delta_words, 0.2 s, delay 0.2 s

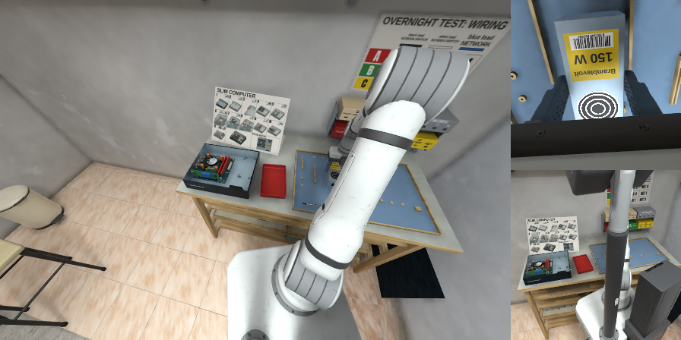R 366 598 502, 0 100 -1, 98 0 -20, 60. Base. Camera 1536, 0 76 64, 100 0 0

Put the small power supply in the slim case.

R left 22 up 49 away 5 tipaway 0 close 10 B500500500
